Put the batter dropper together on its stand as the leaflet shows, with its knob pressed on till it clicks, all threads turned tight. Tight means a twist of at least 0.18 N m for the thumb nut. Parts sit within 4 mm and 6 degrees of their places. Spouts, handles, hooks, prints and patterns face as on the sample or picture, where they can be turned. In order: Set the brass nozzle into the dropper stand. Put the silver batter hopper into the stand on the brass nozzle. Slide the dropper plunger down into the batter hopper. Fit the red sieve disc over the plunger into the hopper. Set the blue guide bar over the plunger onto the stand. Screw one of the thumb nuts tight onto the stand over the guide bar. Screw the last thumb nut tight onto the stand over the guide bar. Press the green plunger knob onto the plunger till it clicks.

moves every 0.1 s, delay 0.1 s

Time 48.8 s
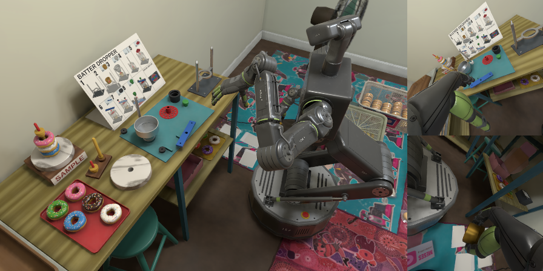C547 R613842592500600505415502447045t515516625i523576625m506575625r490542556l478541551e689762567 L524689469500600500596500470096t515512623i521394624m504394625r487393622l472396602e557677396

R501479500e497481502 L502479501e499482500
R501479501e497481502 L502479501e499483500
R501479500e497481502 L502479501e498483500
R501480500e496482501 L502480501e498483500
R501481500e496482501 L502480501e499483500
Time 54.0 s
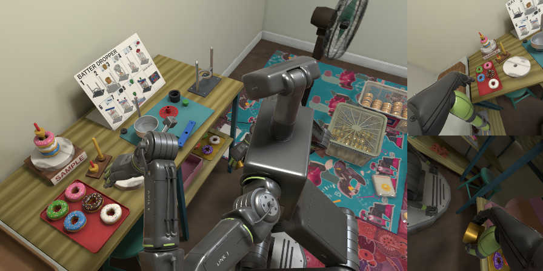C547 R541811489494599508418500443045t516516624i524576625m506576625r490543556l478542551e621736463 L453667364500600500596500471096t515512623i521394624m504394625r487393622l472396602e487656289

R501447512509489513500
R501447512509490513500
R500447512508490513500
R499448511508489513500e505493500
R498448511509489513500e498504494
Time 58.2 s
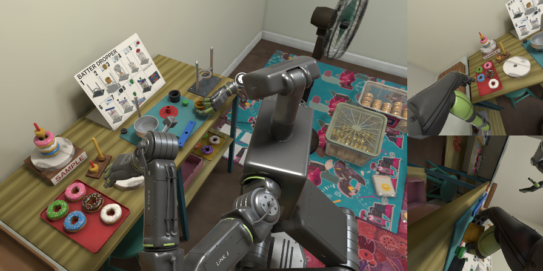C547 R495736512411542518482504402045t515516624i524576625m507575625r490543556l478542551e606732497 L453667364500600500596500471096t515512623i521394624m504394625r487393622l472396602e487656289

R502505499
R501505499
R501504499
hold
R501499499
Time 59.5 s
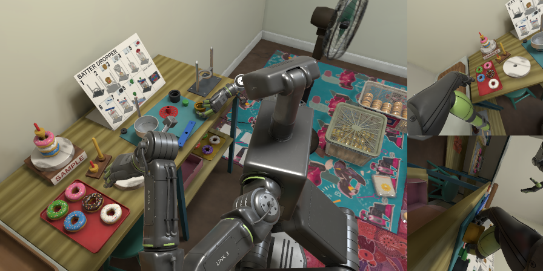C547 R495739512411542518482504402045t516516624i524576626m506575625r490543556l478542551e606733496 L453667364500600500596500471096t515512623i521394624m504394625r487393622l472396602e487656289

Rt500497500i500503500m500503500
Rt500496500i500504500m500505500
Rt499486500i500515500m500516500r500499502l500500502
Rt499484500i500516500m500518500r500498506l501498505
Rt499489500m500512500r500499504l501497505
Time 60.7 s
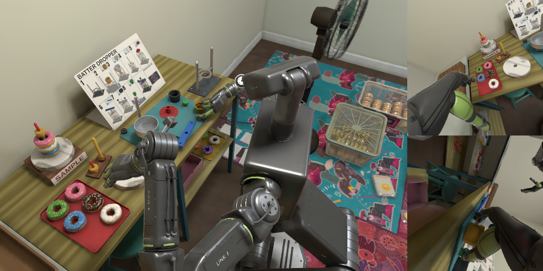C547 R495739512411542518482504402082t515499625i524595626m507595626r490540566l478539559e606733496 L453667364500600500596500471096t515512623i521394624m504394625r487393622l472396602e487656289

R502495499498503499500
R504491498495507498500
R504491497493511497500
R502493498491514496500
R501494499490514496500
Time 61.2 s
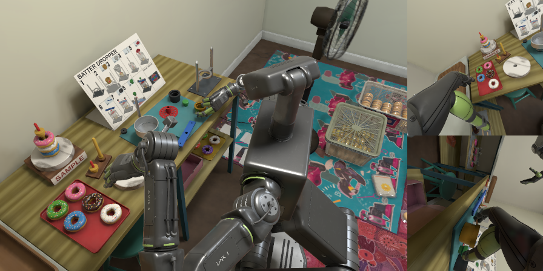C547 R496736512416547525470497405082t515499625i524595626m507595626r490540566l478539560e608732495 L453667364500600500596500471096t515512623i521394624m504394625r487393622l472396602e487656289

R501495498489514496500
R501495498489515496500
R501494498490515496500
R501495499490515496500
R501495499490514496500
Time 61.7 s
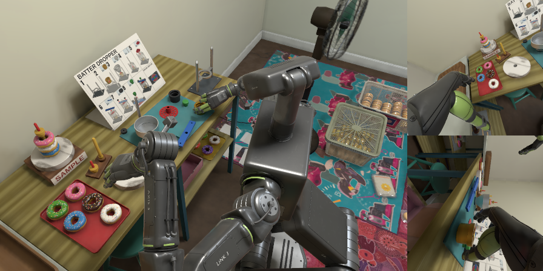C547 R496733512428560536445483418082t515499625i524595626m507595626r490540566l478539560e610731494 L453667364500600500596500471096t515512623i521394624m504394625r487393622l472396602e487656289

R501495499489514496500
R500494499489515496500
R500495499490515495500
R500495499490514495500
R500494499489514496500
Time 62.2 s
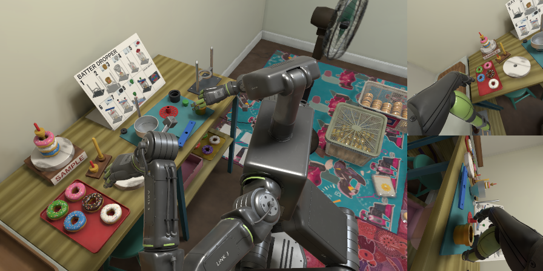C547 R496731512445573541424475440082t515499625i524595626m507595626r490540566l478539560e609732495 L453667364500600500596500471096t515512623i521394624m504394625r487393622l472396602e487656289

R500494500489515496500
R500495500490515496500
R500495500490515496500
R500494500489515496500
R500495501489515496500
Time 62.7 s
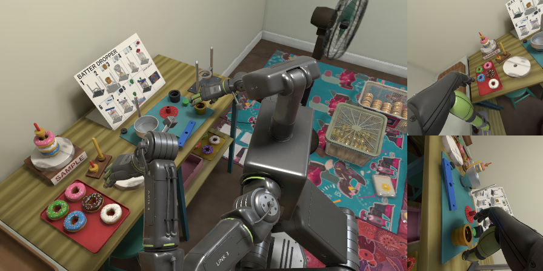C547 R496729512462584538409472469082t515499625i524595626m507595626r490540566l478539560e601735497 L453667364500600500596500471096t515512623i521394624m504394625r487393622l472396602e487656289

R499495500490514496500
R499495500490514495500
R499495500489515495500
R499495501489515496500
R499495501490514496500
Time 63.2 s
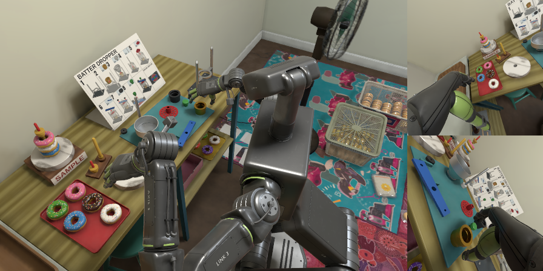C547 R496726512478593529403477500082t515499625i524595626m507595626r490540566l478539560e590734504 L453667364500600500596500471096t515512623i521394624m504394625r487393622l472396602e487656289

R499495501490514496500
R499495501490515496500
R498496501489515496500
R498496501489514495500e476489513
R499495501490514495500e480484516
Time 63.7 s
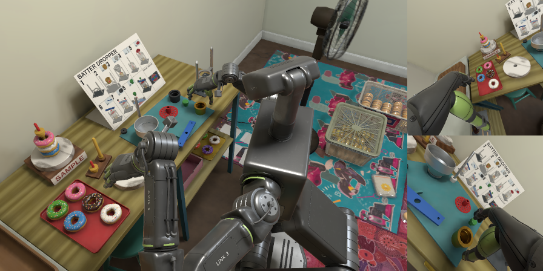C547 R495724512492599514405488530082t515499625i524595626m507595626r490540566l478539560e579731510 L453667364500600500596500471096t515512623i521394624m504394625r487393622l472396602e487656289

R499495502490514496500e485480517
R499496502490513496500e488481516
R500497501494509498500e491487510
R501499500
R502500499500500500500
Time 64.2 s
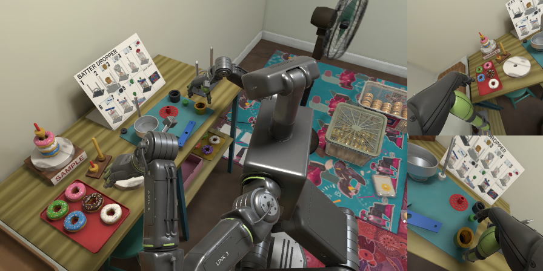C547 R494722512500600500414500551082t515499625i524595626m507595626r490540566l478539560e573723518 L453667364500600500596500471096t515512623i521394624m504394625r487393622l472396602e487656289

hold
hold
Rt500499500i500502500r500500501
Rt500495500i499505500m499503500r500498512l501498505
Rt500492499i498508499m498507500r498508537l501500525
Rt500492499i498507499m498509500r496541552l497524545
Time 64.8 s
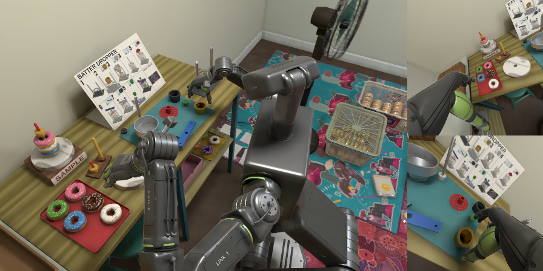C547 R494722512500600500413500550088t515495625i523600626m506597626r490538575l479537564e573723518 L453667364500600500596500471096t515512623i521394624m504394625r487393622l472396602e487656289

Rt500494499i498505499m498508500r495567538l492559537
Rr499555515l493561514
Rr502523500l496538496
Rr502508499l500514494
R501502500t500505501i500492501m500495499r501497499l501495502
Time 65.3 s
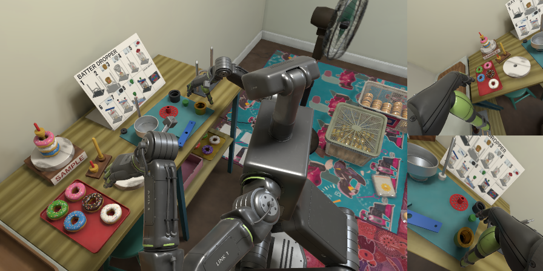C547 R494722512500600500413500550096t515488623i521606624m504607626r487603622l471602604e573723518 L453667364500600500596500471096t515512623i521394624m504394625r487393622l472396602e487656289

R501511500t500509501i500491501l500499501e506499500
R501520500t500508501i500493501m500496500e514497501
R502523500t500506500i500494500m500494500r500495500l500493503e513501498
R502521500t500506500i500495500r500494500l500498501e508506495
R501515500t500506500i500496500m500495500r500494500l501499501
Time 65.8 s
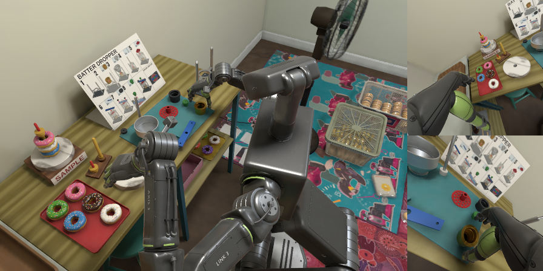C547 R494730512500600500413500550083t515498624i521594625m504598625r488597621l472596606e578723517 L453667364500600500596500471096t515512623i521394624m504394625r487393622l472396602e487656289

R501509500t500506500i500495500m500494500r500495500l501494502
Rt500506500i500495500r500494500l500497501
Rt500506500i500495500m500495500r500494500l500495502
R501500500t500505500i501495500m500495500r500495500l499496500
Rt500505500i501495500m500495500r500495500
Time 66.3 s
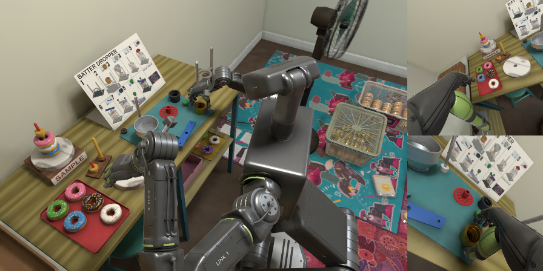C547 R494733512500600500413500550066t515508624i521586625m504590625r488588621l473589609e581724515 L453667364500600500596500471096t515512623i521394624m504394625r487393622l472396602e487656289

Rt500505500i500495500m500495500r500495500l500496500
Rt500505500i500495500m500495500r500495500l500495500
Rt500499500i500495500m500495500r500495500l500495500
Rt500499500i500499500m500495500r500495500l500496500
Ri500501500m500495500r500495500l500495500
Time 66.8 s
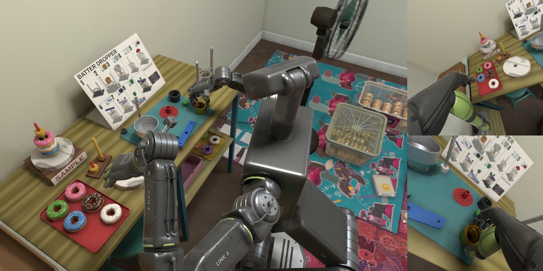C547 R494733513500600500413500550055t515511624i521581625m504582625r488580621l472581609e581724515 L453667364500600500596500471096t515512623i521394624m504394625r487393622l472396602e487656289

Rm500495500r500495500l500495500
Rt500502500i500499500m500500501r500498500l500499500
Rt501511500i500494500m500498500
Rt501520498i499489499m500495499l500501500
Rt502525496i499487498m500493498
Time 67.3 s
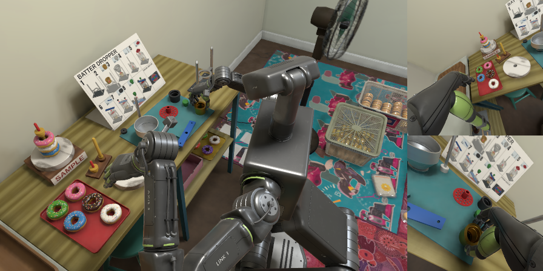C547 R494733513500600500413500550052t515513624i521580626m504580626r488575621l472577609e581724515 L453667364500600500596500471096t515512623i521394624m504394625r487393622l472396602e487656289

Rm500493498
Rt502525495i500484498m501490498r500497500l500498500
hold
R502499500t501524495
R502489500
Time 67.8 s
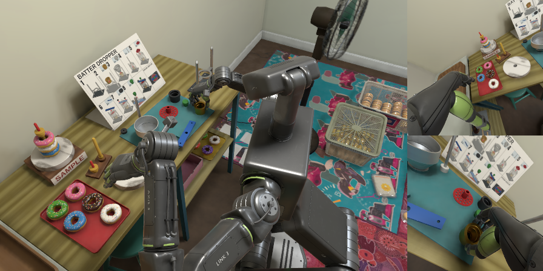C547 R494733513500600500413500550050t515514624i522580626m504580625r488573621l472576609e581724515 L453667364500600500596500471096t515512623i521394624m504394625r487393622l472396602e487656289

R502477501
R504464507e488475518
R507455513e495461524
R511453521e504454523
R513456527e508461517
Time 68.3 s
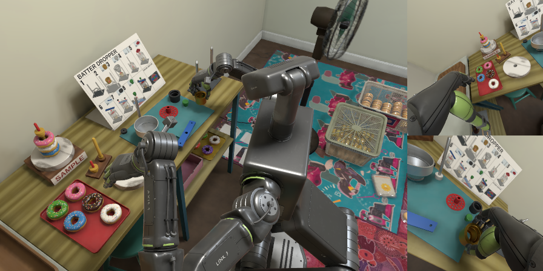C547 R496717517500600500413500550050t515514624i522580626m504580626r488573621l472575609e578715522 L453667364500600500596500471096t515512623i521394624m504394625r487393622l472396602e487656289

R515461533499500500500
R515465537
R515470541
R514475544
R513483546
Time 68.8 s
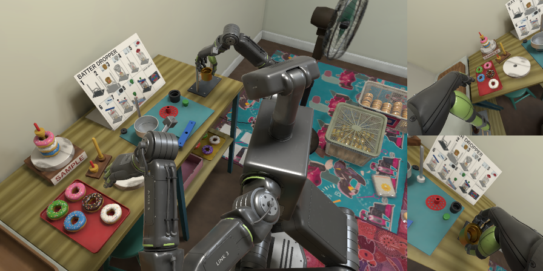C547 R503699536500600499413500550050t515514624i522580626m504580626r488573621l472575609e582702527 L453667364500600500596500471096t515512623i521394624m504394625r487393622l472396602e487656289

R510491548
R504506547
R497519543
R491531532
R487536521
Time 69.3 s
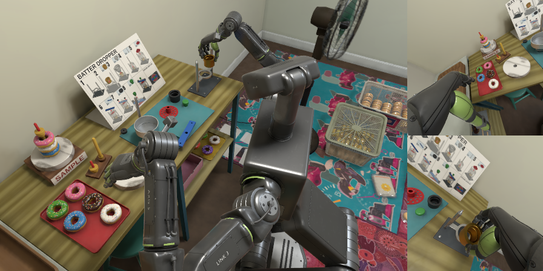C547 R504701561500600499413501550050t515514624i522580626m504580626r488573621l472575609e582699528 L453667364500600500596500471096t515512623i521394624m504394625r487393622l472396602e487656289

R488533511
R491524504
R495512499
R499504498
hold
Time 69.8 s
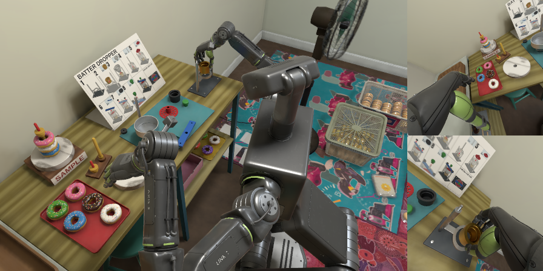C547 R499713566500600499413500550050t515514624i522580626m504580626r488573621l472575609e581703527 L453667364500600500596500471096t515512623i521394624m504394625r487393622l472396602e487656289

hold
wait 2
R503499497
R503498496t503524495i498485497
hold
hold
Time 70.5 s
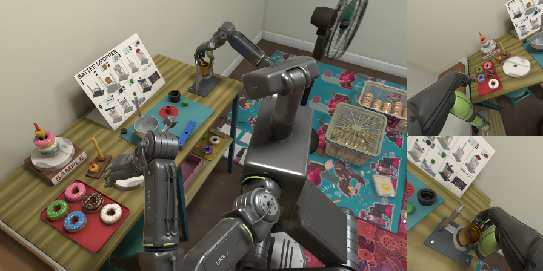C547 R499713566500600499413500550050t516514624i522580625m504580626r488573621l472575609e581703527 L453667364500600500596500471096t515512623i521394624m504394625r487393622l472396602e487656289

hold
R501503498
R501507497501500499500t500524495
R502510497
R502510498
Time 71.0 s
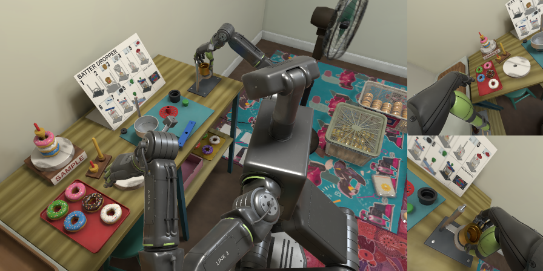C547 R499716565501600500413501550050t516514624i521580625m504580626r488573621l472575609e581704526 L453667364500600500596500471096t515512623i521394624m504394625r487393622l472396602e487656289

R502512499
R502515498
R502515498
R502512498
R502506498
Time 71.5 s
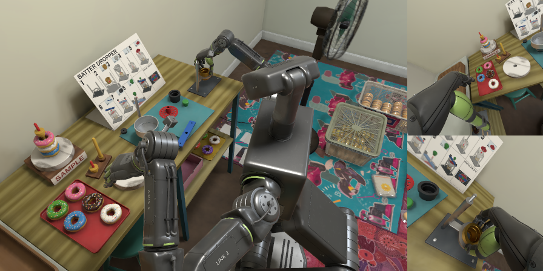C547 R499723565501600500413501550050t516514624i521580625m504580626r488573621l472575609e582708524 L453667364500600500596500471096t515512623i521394624m504394625r487393622l472396602e487656289

hold
R502501498500500499500
hold
hold
R502499499500500500500t500525495
hold
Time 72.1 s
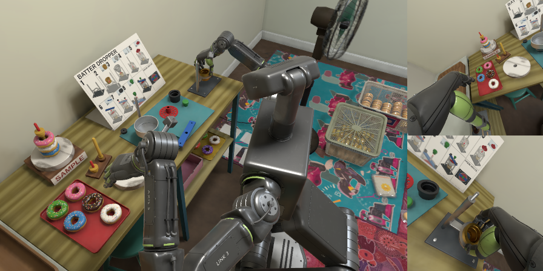C547 R499724565501600501413500550050t516514624i521580625m504580625r488573621l472575609e582709524 L453667364500600500596500471096t515512623i521394624m504394625r487393622l472396602e487656289

hold
hold
R502500498500498500500t500521496i499487498m501492498
R501502498500496500500t500509499i500495499m500497499
R501502498500496500500t500499500i500501500m500501500r500501500l500501500
